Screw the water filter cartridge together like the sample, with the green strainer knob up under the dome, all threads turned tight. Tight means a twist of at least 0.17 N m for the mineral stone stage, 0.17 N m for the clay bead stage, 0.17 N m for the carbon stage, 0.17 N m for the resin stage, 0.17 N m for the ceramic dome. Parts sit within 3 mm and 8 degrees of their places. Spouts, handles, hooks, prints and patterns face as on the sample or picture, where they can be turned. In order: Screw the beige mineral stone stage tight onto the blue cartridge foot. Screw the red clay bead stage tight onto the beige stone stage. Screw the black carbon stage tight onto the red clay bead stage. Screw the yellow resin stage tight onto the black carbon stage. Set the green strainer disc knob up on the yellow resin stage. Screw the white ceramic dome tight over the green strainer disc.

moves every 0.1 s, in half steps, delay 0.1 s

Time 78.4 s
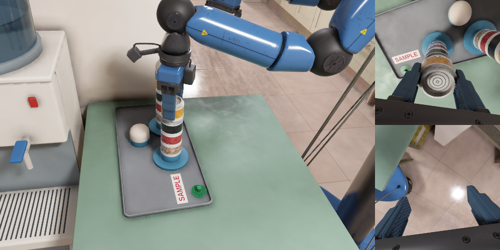C539 R532610513491600498418494557094e615570503 L497615403500600500525500597054e575569399

L503510501
L500510500500504500500
L500506500500532500500
L500506500500564500500
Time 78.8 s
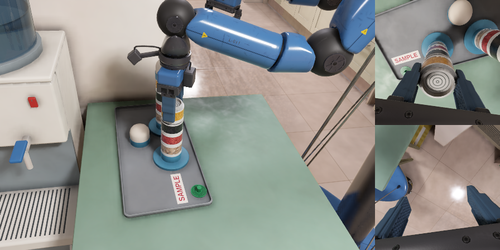C539 R533610513491600498418494557094e614570503 L497616403500600500529500596054e575569399

L500506500500590500500
L500506500500608500500
L500506500500616500500
R500500500 L500506500500616500500
